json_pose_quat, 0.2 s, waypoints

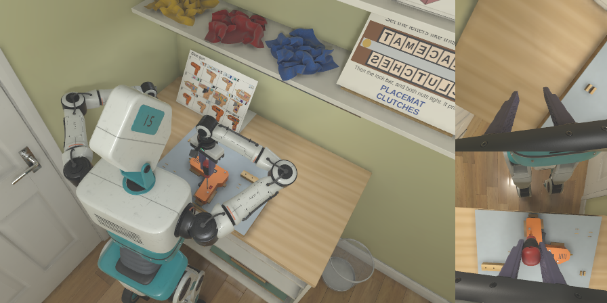R 335 -103 233, 0 0 -100, 25 97 0, 32. L 515 270 92, 0 0 -100, 53 -85 0, 55. Base. Camera -336 -453 1342, 56 22 -79, 42 -91 4
{"right": {"position": [0.335, -0.103, 0.233], "rotation": [0.001, 0.128, 0.992, 0.002], "gripper": 0.032}, "left": {"position": [0.515, 0.270, 0.092], "rotation": [0.001, 0.961, 0.278, 0.000], "gripper": 0.055}, "base": [0.000, 0.000, 0.000]}

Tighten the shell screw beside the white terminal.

{"right": {"position": [0.330, -0.108, 0.233], "rotation": [-0.003, 0.050, 0.999, -0.001], "gripper": 0.022}}
